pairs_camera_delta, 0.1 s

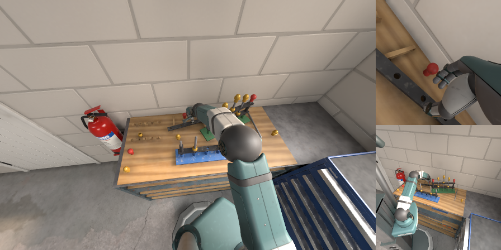R 21 -41 874, 6 56 82, -32 -77 55, 42, tips 15 19 124, 24 76 125, 6 75 125. Base. Head 53 54. Camera 763, 0 -58 -81

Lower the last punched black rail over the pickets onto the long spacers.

position x=+0 y=+3 z=+5 grip=+1 thumb thumb_x=+0 thumb_y=+0 thumb_z=+0 index index_x=+0 index_y=+0 index_z=+0 middle middle_x=+0 middle_y=+0 middle_z=+0 | base forward=+0 left=+0 turn_left=+0.0
